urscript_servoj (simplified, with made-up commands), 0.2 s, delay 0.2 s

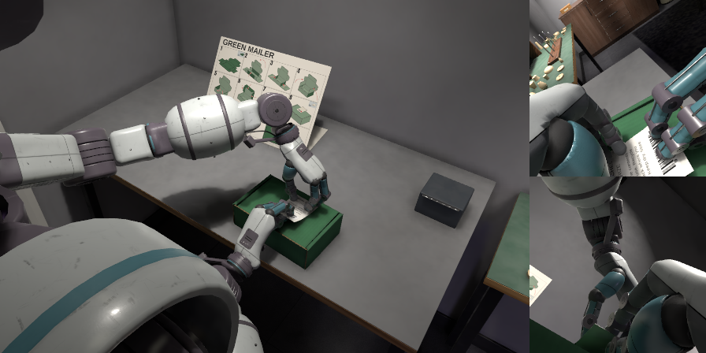R joints 12 11 -46 96 80 53 -78, 623 32 106, 93 -9 -34, 34 -4 94, 0, tips 22 49 154, 33 65 155, 9 66 155. L joints 56 25 -51 79 78 -75 -53, 699 24 104, 0 1 -100, -2 100 1, 27, tips 21 -34 153, 30 -81 155, 6 -81 154. Torso joints 563. Base. Camera -34 -365 900, 62 43 -66, 58 -81 2
right: servoj([0.2037, 0.1913, -0.7967, 1.6818, 1.3896, 0.9334, -1.3567])
right: rq_move(255)
right: set_thumb([0.022, 0.049, 0.154])
right: set_index([0.033, 0.065, 0.155])
right: set_middle([0.009, 0.066, 0.155])
left: servoj([0.9774, 0.4368, -0.8860, 1.3856, 1.3585, -1.3007, -0.9172])
left: rq_move(198)
left: set_thumb([0.021, -0.034, 0.153])
left: set_index([0.030, -0.081, 0.155])
left: set_middle([0.006, -0.081, 0.154])
set_torso([0.563])
set_base([0.000, 0.000, 0.0000])

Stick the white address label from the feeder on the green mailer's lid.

right: servoj([0.2049, 0.1905, -0.7957, 1.6811, 1.3911, 0.9320, -1.3579])
right: rq_move(254)
right: set_thumb([0.023, 0.057, 0.151])
right: set_index([0.033, 0.061, 0.154])
right: set_middle([0.009, 0.064, 0.153])
left: servoj([0.9664, 0.4288, -0.8888, 1.3628, 1.3525, -1.2861, -0.9378])
left: set_middle([0.006, -0.082, 0.154])
set_base([0.000, 0.000, -0.0001])
